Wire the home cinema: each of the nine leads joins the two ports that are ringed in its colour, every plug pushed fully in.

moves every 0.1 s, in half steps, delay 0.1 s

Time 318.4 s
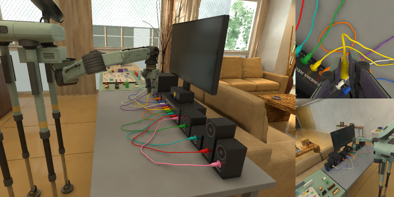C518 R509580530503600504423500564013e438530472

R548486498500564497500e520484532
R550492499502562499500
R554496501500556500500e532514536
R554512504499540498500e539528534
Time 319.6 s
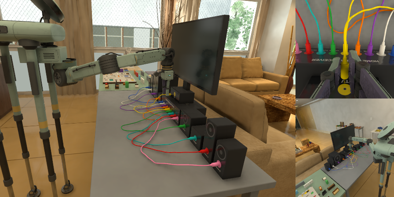C518 R532582532505600501475500597013e451534487

hold
R508500504500502500500
R516500506
R519500506500502503500
R516500506
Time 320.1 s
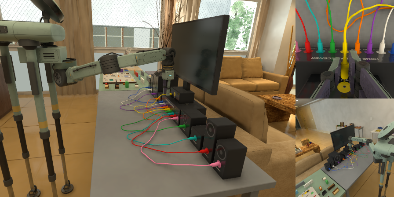C518 R533582532505600501476500597013e452534489

R518500505
R521500505
R523500506500500497500
R523500506
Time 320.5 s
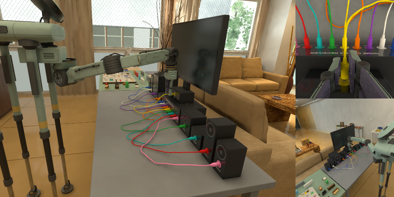C518 R537582534503600501477500597013e455536494

R521502505
hold
hold
R506502501
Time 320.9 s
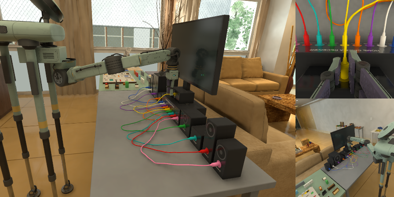C518 R539582534503600501476500597013e456536497

R502502499501500494513
R500500500500500497500
hold
hold
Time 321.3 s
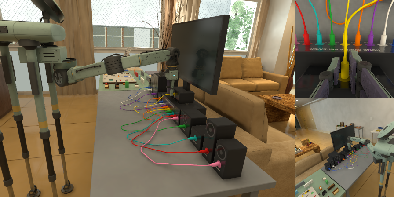C518 R539582534504600501476500597022e456536495

R499498498
R495484496
R485466496500500500508e487476492
R459456490e473466468
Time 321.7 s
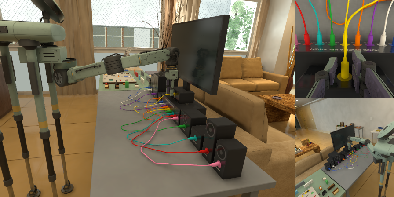C518 R538580534505600501476500597026e454534494

R432456484500500500519e457466442
R413466478e446470426
R401478477501500502519e437476420
R395484476e432478423
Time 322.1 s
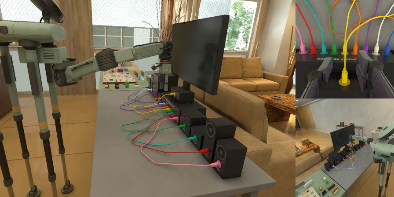C518 R523571530506600501476500597046e443527479

R394486474500500503517e432482431
R400486475e432486438
R407488479501500502508e437490449
R430490483e457506459
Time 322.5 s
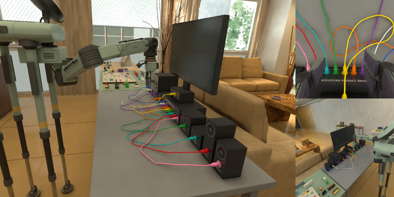C518 R501568525506600501476501597067e427523466

R453494489e483524473
R479498495e498520487
R494500499
hold
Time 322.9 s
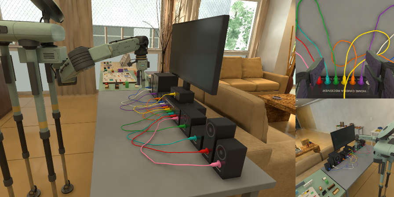C518 R492567523505600501477500597070e425527462

hold
hold
hold
hold
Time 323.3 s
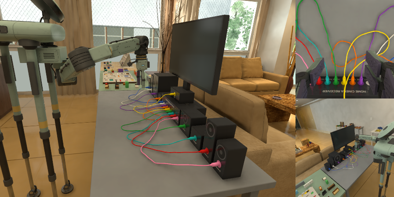C518 R492567523505600501477500597070e425527462

hold
hold
hold
hold
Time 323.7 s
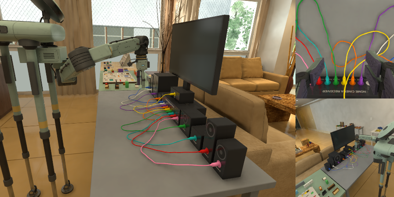C518 R492567523505600501477500597070e425527462

done
